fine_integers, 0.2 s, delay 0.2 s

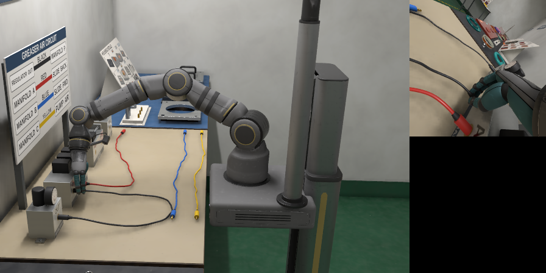R 566 100 871, 5 -1 -100, -7 100 -1, 7, tips 14 30 104, 22 49 106, 8 51 106. Base. Camera 191 1437 1558, 0 -94 -35, -100 -1 3
56614,9991,87087,-1099,30935,-123,651,1407,3049,10387,2182,4866,10566,824,5053,10620,0,0,0

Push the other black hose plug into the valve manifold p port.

56428,9983,87110,-1108,30948,-112,1113,1598,2880,10403,2223,5236,10592,837,5326,10677,-16,1,1
